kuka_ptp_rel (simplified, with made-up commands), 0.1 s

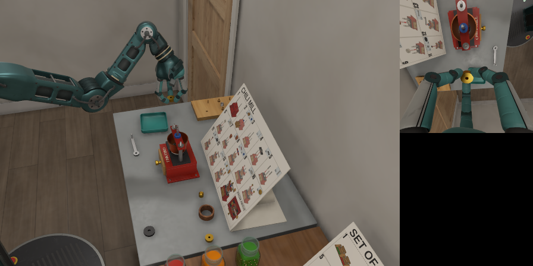R joints 3 51 85 -33 -105 -145, 616 -90 244, 1 -2 -100, -56 83 -2, 20, tips 0 -17 152, 16 9 152, -16 9 152. Torso joints 684. Base. Camera 71 -985 1025, 45 59 -67, 81 -58 3

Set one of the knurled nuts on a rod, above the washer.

PTP_REL {A1 1.91, A2 -2.21, A3 1.75, A4 4.37, A5 2.23, A6 -4.73}
GRIP(5.4)
